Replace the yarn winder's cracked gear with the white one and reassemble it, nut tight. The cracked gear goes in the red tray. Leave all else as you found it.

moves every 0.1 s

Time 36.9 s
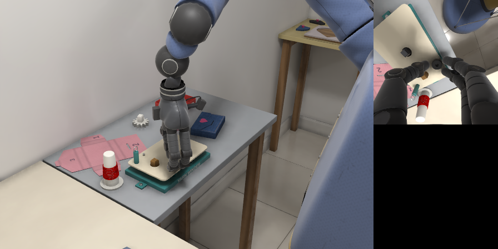C529 R492645466500600500523500403029t500474677i515525678m485525678e548507545

R501499498500549500500
R502499498500549501500e496511509
R502500499500549501500
R502499498500549500500e496511507
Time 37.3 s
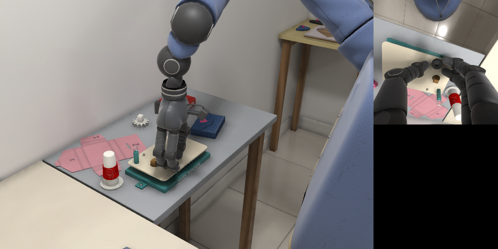C529 R493645465500600500453500412029t500474677i515525678m485525678e546511549

R501500498500549500500
R501501498500550500500e495512506
R501502498500549500500
R501503498500544500500
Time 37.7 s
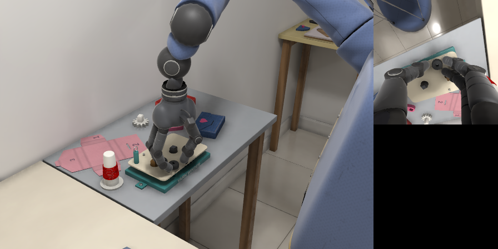C529 R493645465500600500407500464029t500474677i515525678m485525678e544516551

R500504498501537500500e493511504
R500503498501522500500e496505501
R501501498500508500500
hold
